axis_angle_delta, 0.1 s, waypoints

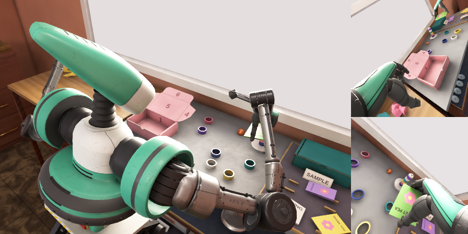R 550 -262 998, 0 0 -100, 100 6 0, 89, tips 14 -9 124, 21 97 125, 4 94 125, -13 95 122, -28 93 108. L 380 402 1043, 22 -15 -96, -79 56 -26, 55, tips 15 1 125, 15 -94 126, 6 -44 75, -10 -40 66, -22 -39 59. Base. Camera -261 -506 1590, 65 52 -56, 62 -78 0

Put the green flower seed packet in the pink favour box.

right position: -1.1 8.9 0.5; rotation: 0.01 0.00 1.00 16.5; gripper: 7.4; thumb: 0.0 1.1 0.2; index: 0.0 -0.8 0.1; middle: 0.0 -0.1 0.1; ring: 0.0 -0.2 0.0; little: 0.0 0.1 0.0
left position: 0.0 0.0 0.0; rotation: 0.81 0.18 -0.56 0.3; gripper: 5.4; thumb: 0.0 -0.1 0.0; index: 0.0 0.0 0.0; middle: 0.0 0.0 0.0; little: 0.0 0.0 0.0
base: 0.0 -0.1 0.0
